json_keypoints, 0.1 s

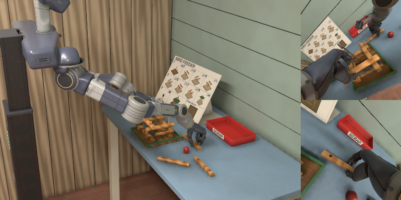R 674 -249 15, 0 1 -100, 100 4 0, 16, tips 15 30 124, 24 61 126, 7 62 125, -10 42 56, -22 42 51. L 486 -58 125, 10 0 -100, -100 -2 -10, 37, tips 15 -21 124, 24 -73 126, 6 -73 125, -10 -40 66, -21 -39 60. Base. Camera -256 -1772 1021, 38 84 -40, 91 -41 1
{"right": {"points": [673.7, -250.2, 135.2, 655.3, -250.1, 15.2, 691.8, -248.8, 15.2], "thumb": [15.0, 30.0, 124.4], "index": [24.0, 61.2, 125.9], "middle": [6.5, 61.7, 125.4], "ring": [-10.0, 42.4, 55.9], "little": [-21.9, 42.0, 50.9]}, "left": {"points": [474.5, -58.2, 244.1, 457.7, -58.4, 121.8, 514.7, -57.4, 127.4], "thumb": [14.8, -20.8, 124.1], "index": [23.6, -73.0, 125.6], "middle": [6.1, -73.0, 125.2], "ring": [-9.8, -40.3, 66.0], "little": [-21.5, -39.1, 59.8]}, "base": [0.0, 0.0, 0.000]}

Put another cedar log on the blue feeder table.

{"right": {"points": [673.7, -250.3, 134.6, 662.8, -250.0, 14.6, 684.2, -249.2, 14.6], "thumb": [17.2, 52.1, 116.6], "index": [22.0, 49.6, 121.7], "middle": [5.6, 51.7, 121.1], "ring": [-10.5, 41.9, 56.5], "little": [-21.2, 41.2, 51.4]}, "left": {"points": [474.2, -59.5, 237.4, 459.9, -59.6, 115.4, 511.8, -58.8, 120.5], "thumb": [14.8, -24.8, 124.1], "index": [23.6, -68.0, 125.6], "middle": [6.1, -69.0, 125.2], "ring": [-9.8, -40.4, 66.2], "little": [-20.9, -38.9, 59.0]}, "base": [-0.2, -0.2, 0.000]}
